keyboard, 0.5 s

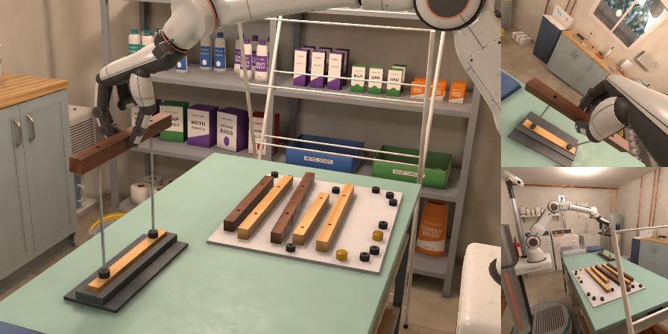R -236 359 1142, -8 100 5, -93 -9 34, 20, tips 21 45 176, 33 86 177, 8 86 178, -14 61 79, -31 60 73. Base. Camera 664, 1 34 94, 100 -2 0

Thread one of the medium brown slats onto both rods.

> a5 f33 w2 k2 l4 x15 thumb -1 -1 0 middle 0 -2 -2
